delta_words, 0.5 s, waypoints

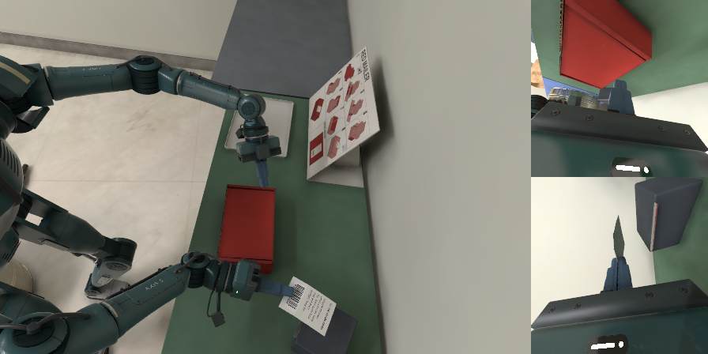R 107 713 233, 98 10 -17, -10 99 4, 0. L 56 731 540, 21 80 -57, 93 0 36, 0. Base. Camera 867, 7 79 61, 100 -8 0

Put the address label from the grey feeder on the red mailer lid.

R left 117 up 2 away 164 tipaway 1 ccw 21 tipleft 4 open 1 L right 0 B500500500
